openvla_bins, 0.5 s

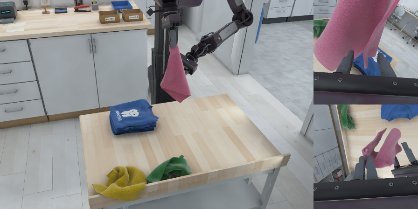R 71 -258 1252, 11 98 18, -28 -15 95, 4. L 84 -138 1405, -64 66 -40, -77 -57 28, 50. Base. Camera 1713, 2 -82 -56

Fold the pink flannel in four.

128 128 128 128 128 128 0 128 128 128 129 128 128 0 128 128 128
